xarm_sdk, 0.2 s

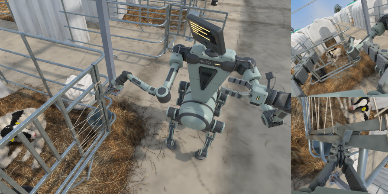R 351 -682 662, 27 -64 -72, -23 -77 60, 0. L 507 89 1107, -21 -98 -7, -96 22 -19, 116. Camera 1217 16 1596, -68 -29 -67, -39 92 0
right.set_servo_cartesian([351.4, -682.0, 662.2, 140.3, -20.9, 0.0])
right.set_gripper_position(0)
left.set_servo_cartesian([507.1, 89.0, 1107.0, -110.2, -78.4, -172.3])
left.set_gripper_position(850)

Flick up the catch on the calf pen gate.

right.set_servo_cartesian([371.9, -683.0, 676.5, 137.4, -16.3, 6.6])
left.set_servo_cartesian([507.2, 89.4, 1106.8, -110.1, -78.4, -172.4])
